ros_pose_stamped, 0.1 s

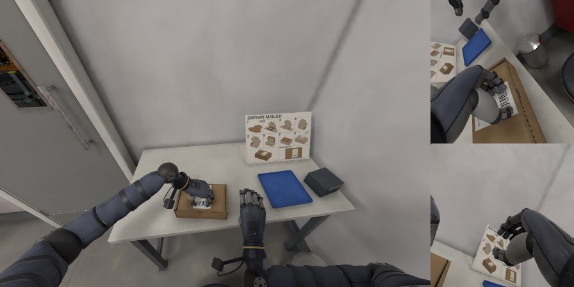R 393 -148 973, 90 -16 -41, 40 -7 91, 26, tips 15 26 124, 21 67 126, 4 67 125, -12 67 121, -27 70 109. L 452 6 863, 0 0 -100, 9 100 0, 35, tips 15 -21 124, 21 -72 125, 4 -72 125, -12 -73 121, -27 -75 109. Base. Camera 134 -11 1457, 76 -11 -64, -14 -99 0
right_pose: {position: {x: 0.3927, y: -0.1481, z: 0.9728}, orientation: {x: 0.644, y: 0.538, z: 0.349, w: 0.418}}
right_gripper: {position: 0.0259}
right_thumb: {thumb_x: 0.0150, thumb_y: 0.0264, thumb_z: 0.1243}
right_index: {index_x: 0.0207, index_y: 0.0675, index_z: 0.1256}
right_middle: {middle_x: 0.0044, middle_y: 0.0671, middle_z: 0.1254}
right_ring: {ring_x: -0.0124, ring_y: 0.0675, ring_z: 0.1214}
right_little: {little_x: -0.0271, little_y: 0.0697, little_z: 0.1089}
left_pose: {position: {x: 0.4515, y: 0.0061, z: 0.8629}, orientation: {x: 0.047, y: 0.999, z: 0.001, w: 0.001}}
left_gripper: {position: 0.0353}
left_thumb: {thumb_x: 0.0151, thumb_y: -0.0215, thumb_z: 0.1243}
left_index: {index_x: 0.0210, index_y: -0.0720, index_z: 0.1255}
left_middle: {middle_x: 0.0042, middle_y: -0.0715, middle_z: 0.1253}
left_ring: {ring_x: -0.0121, ring_y: -0.0729, ring_z: 0.1214}
left_little: {little_x: -0.0274, little_y: -0.0749, little_z: 0.1091}
base: {forward: 0.0000, left: 0.0000, turn_left: 0.000}

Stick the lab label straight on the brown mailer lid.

right_pose: {position: {x: 0.3931, y: -0.1484, z: 0.9728}, orientation: {x: 0.644, y: 0.538, z: 0.348, w: 0.417}}
right_thumb: {thumb_x: 0.0151, thumb_y: 0.0261, thumb_z: 0.1244}
right_index: {index_x: 0.0206, index_y: 0.0675, index_z: 0.1256}
right_middle: {middle_x: 0.0044, middle_y: 0.0673, middle_z: 0.1255}
right_ring: {ring_x: -0.0124, ring_y: 0.0676, ring_z: 0.1214}
right_little: {little_x: -0.0272, little_y: 0.0698, little_z: 0.1089}
left_pose: {position: {x: 0.4533, y: 0.0108, z: 0.8898}, orientation: {x: 0.038, y: 0.999, z: -0.003, w: 0.000}}
left_gripper: {position: 0.0359}
left_thumb: {thumb_x: 0.0146, thumb_y: -0.0208, thumb_z: 0.1243}
left_index: {index_x: 0.0210, index_y: -0.0724, index_z: 0.1256}
left_middle: {middle_x: 0.0035, middle_y: -0.0734, middle_z: 0.1258}
left_little: {little_x: -0.0275, little_y: -0.0747, little_z: 0.1091}
